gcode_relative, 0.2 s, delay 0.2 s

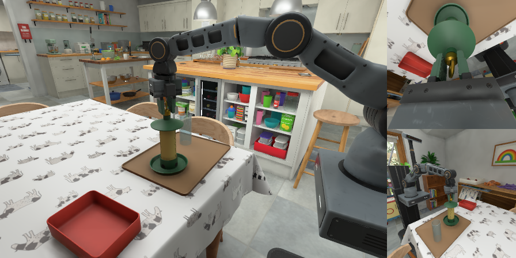R 664 57 231, 0 0 -100, -58 -81 0, 25. Camera 290 600 444, 41 -82 -40, -89 -45 1

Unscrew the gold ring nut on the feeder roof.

G91 G1 X0.0 Y0.1 Z0.0 A0.2 B0.2 C2.7 S46.0
